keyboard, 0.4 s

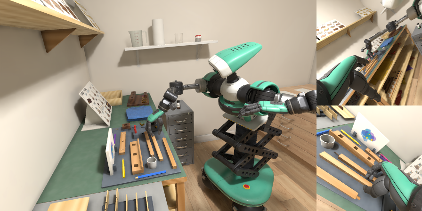R -53 490 904, 1 100 -1, -97 1 -22, 23, tips 15 28 124, 24 65 126, 6 66 125, -10 40 66, -22 40 60. L 386 364 716, -43 87 25, 74 50 -45, 96, tips 15 12 123, 21 -106 124, 4 -106 125, -13 -107 122, -28 -104 102. Base. Camera 1315, -3 34 94, 100 8 0

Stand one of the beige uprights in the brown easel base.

R> a32 f7 s22 e1 x1
